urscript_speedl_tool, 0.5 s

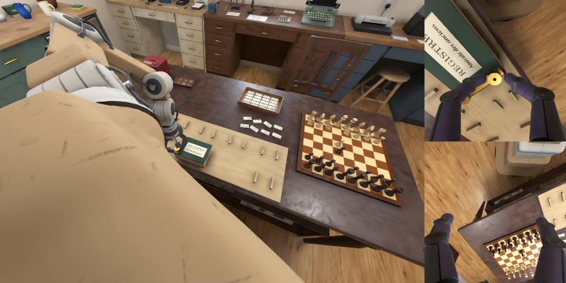R 396 286 -78, 0 100 0, -61 0 79, 126, tips 0 -74 146, 0 74 147. L -160 561 339, -1 100 -1, -84 -1 -54, 27, tips 0 22 146, 0 -21 147. Base. Head 52 56. Camera 637, 0 83 56, 100 0 0

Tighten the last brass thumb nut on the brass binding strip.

speedl(in_tool([0.000, 0.000, 0.000, 0.00, 0.00, 0.00]), a=5) # right
rq_move(0) # right
set_thumb([0.000, 0.000, 0.000]) # right
set_index([0.000, 0.000, 0.000]) # right
speedl(in_tool([-0.001, -0.001, 0.003, -0.01, 0.00, -0.50]), a=5) # left
rq_move(250) # left
set_thumb([0.000, -0.017, -0.004]) # left
set_index([0.000, 0.019, -0.005]) # left
set_base([0.000, 0.000, 0.000])
set_head([0.00, 0.00])
